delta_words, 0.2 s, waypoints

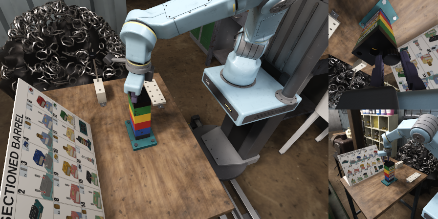R -55 436 495, -7 100 1, -12 0 -99, 28. Base. Camera 667, 5 72 70, 100 -7 0

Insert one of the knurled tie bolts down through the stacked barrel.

R right 8 down 4 near 4 cw 26 close 8 B500501500
